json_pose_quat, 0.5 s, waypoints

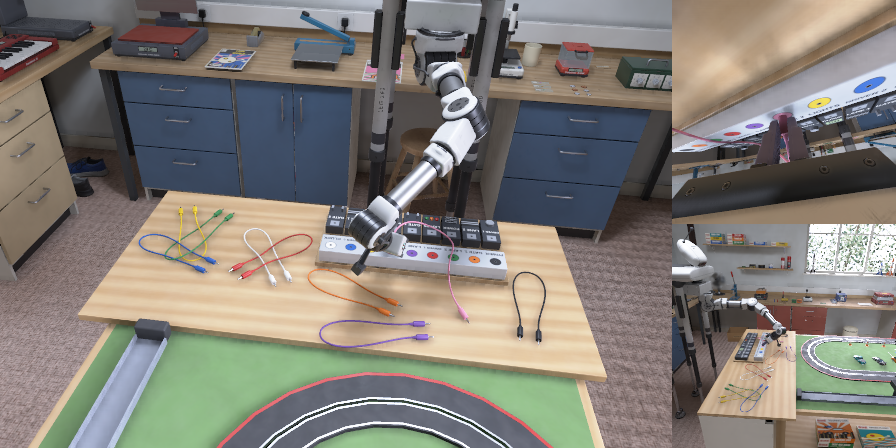R 714 -63 71, -68 22 -70, -31 -95 0, 12. Base. Camera 1771 -43 890, -80 -12 -58, -17 99 2
{"arm": {"position": [0.714, -0.063, 0.071], "rotation": [0.061, -0.910, 0.144, 0.384], "gripper": 0.012}, "base": [0.000, 0.000, 0.000]}

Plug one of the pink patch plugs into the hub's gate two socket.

{"arm": {"position": [0.715, -0.064, 0.073], "rotation": [0.062, -0.911, 0.143, 0.383], "gripper": 0.028}}
